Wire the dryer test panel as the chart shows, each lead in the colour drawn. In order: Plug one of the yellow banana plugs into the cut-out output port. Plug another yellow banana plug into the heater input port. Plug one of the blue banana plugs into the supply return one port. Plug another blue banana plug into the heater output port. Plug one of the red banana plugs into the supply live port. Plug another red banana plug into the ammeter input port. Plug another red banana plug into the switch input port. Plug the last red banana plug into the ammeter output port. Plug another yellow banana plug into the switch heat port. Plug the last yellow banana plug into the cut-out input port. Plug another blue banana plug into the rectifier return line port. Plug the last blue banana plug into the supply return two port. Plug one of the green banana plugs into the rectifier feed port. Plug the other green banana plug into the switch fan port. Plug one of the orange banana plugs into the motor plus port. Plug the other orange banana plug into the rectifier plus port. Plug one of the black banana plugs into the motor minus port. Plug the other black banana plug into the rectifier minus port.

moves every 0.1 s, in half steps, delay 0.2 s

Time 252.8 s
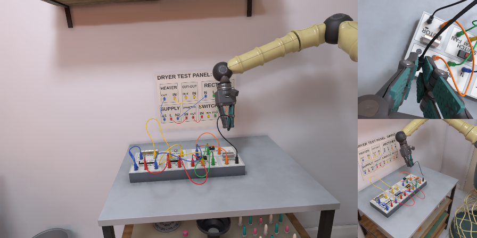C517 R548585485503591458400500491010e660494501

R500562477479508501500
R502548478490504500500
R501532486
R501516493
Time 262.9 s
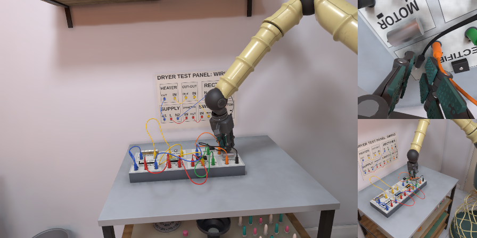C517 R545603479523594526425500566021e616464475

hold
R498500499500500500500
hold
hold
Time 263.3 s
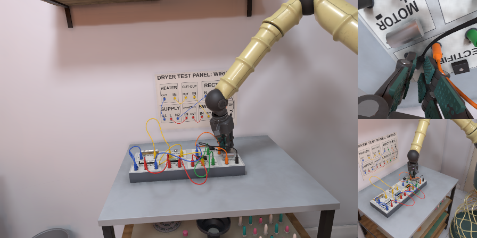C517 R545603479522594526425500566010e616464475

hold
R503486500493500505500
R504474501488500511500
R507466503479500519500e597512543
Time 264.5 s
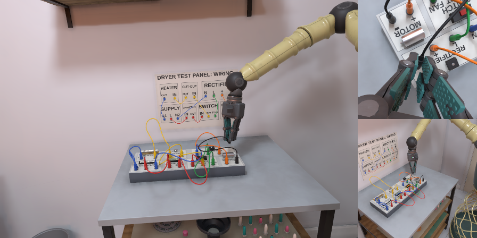C517 R549594480481596479425500566010e668486497

R504502498487500510500
R504504498487500510500
R504508498486500511500
R505516497483500515500
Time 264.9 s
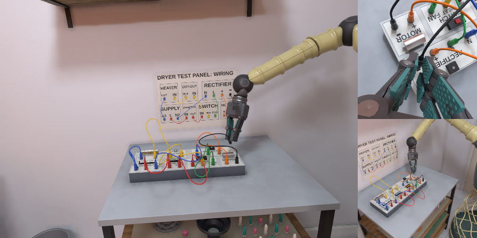C517 R551594480472590467425500566010e678496500

R502522491482500516500
R498526490487500513500
R494524492
R492514494
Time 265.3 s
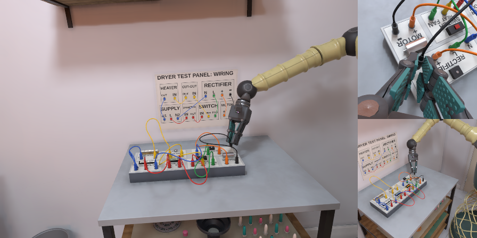C517 R551599479463582457425500566010e684506503

hold
hold
hold
hold
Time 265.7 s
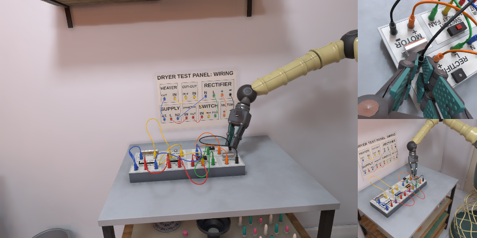C517 R550601478462582457425500566010e683507503

hold
R498502496
R497506495
R495506496
R497504497
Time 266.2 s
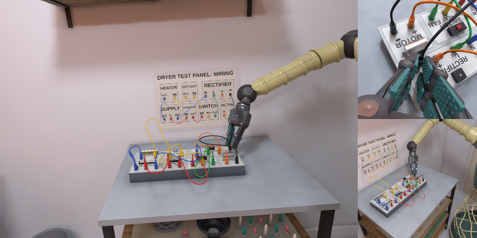C517 R550601478462582457425500566010e682507503

R498504496
hold
R500506497
R501508498
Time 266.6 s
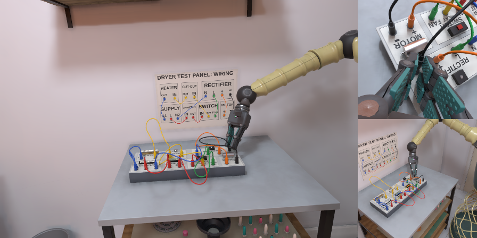C517 R550602477462582457425499566010e682507503

hold
hold
hold
R502502501510500490500
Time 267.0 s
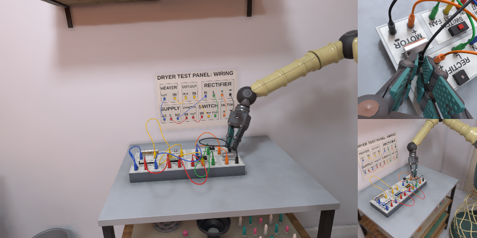C517 R550603477462582457425499566010e682508503

R505498504520500482500e462446490
R506496505523500478500
R506496505523500478500
R506496508523500478500
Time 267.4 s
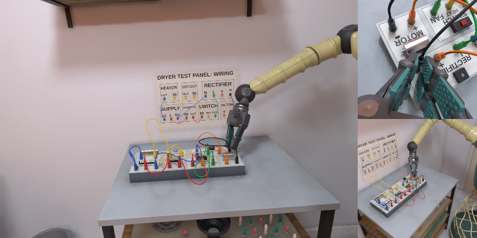C517 R550602478470590467425500566010e676498502

R505496507526500477500
R503496505526500477500e436432471
R503496505526500477500
R503496503525500479500
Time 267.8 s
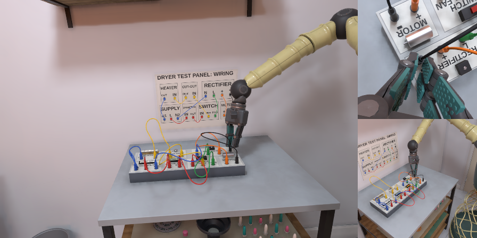C517 R551601479485598484425500566010e663484496

R500494500525500479500
R497494497523500478500
R495494496522500479500
R498502499516500487500e449474477
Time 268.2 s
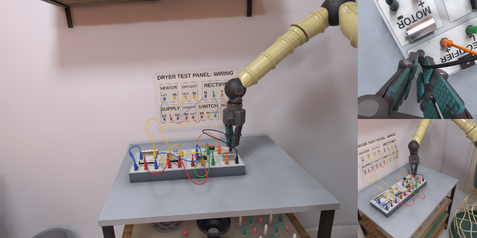C517 R551600479501600501425500566010e647471488

R500508500
R502514501
R503516500
R501518498
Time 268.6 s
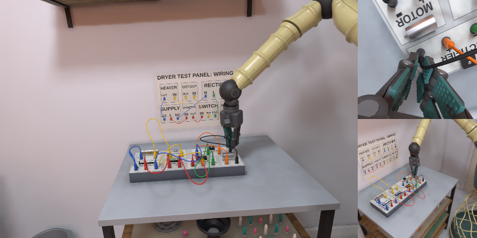C517 R551601479506600508425500566010e641468485

R500520500
hold
hold
hold
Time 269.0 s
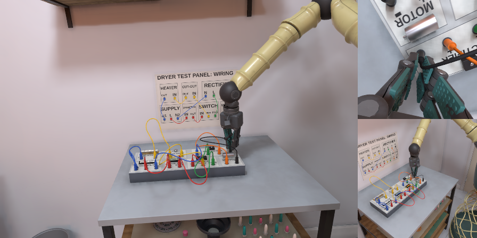C517 R551602479506600508425499566010e640468485

R500508500
R500502500500500500515
hold
hold
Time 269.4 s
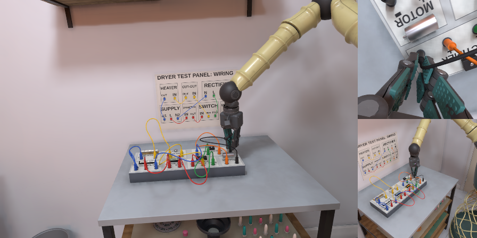C517 R551602479506600508425500566012e640468485

hold
R500494497
R500478500
R503458503499500502509
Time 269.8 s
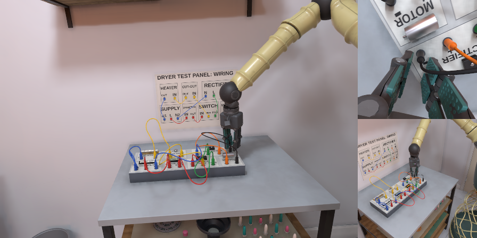C517 R551602479506600508425500566025e640468485

R508430506495504503500e557486497
R515408507492508506522e581486496
R529402508491514508500e602488495
R546410507488520511514
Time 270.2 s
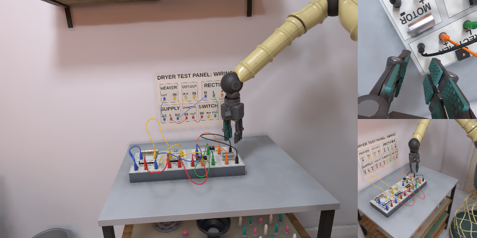C517 R553588481503600504427499568046e652465484

R563426505488526511500
R576440505488530511513
R580452503490532510500
R580460500492532509506e626524484
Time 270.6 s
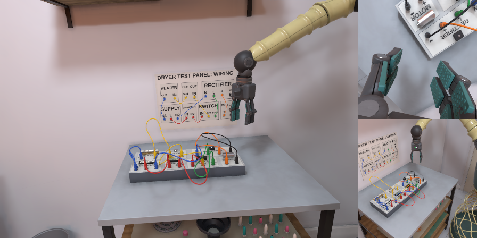C517 R566571482494600497440499580069e679464482

R562472499494526508500
R541482500496518505500
R520492501497510500500
hold
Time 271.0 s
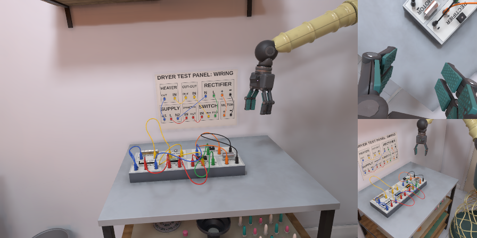C517 R579564482486599494457500590075e701469479

hold
hold
hold
hold
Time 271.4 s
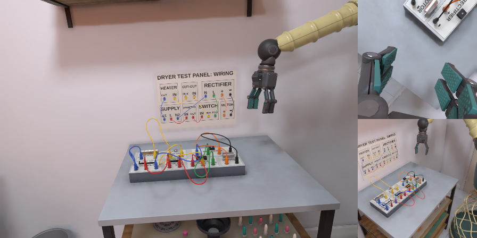C517 R580564482487599493458501591075e702469479

hold
hold
hold
hold
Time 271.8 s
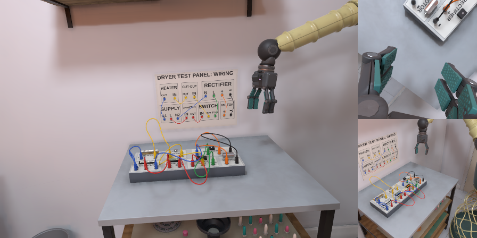C517 R580564482487599493458501591075e702469479

hold
hold
hold
hold
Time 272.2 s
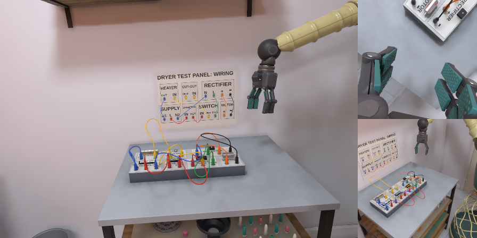C517 R580564482487599493458501591075e702469479

done
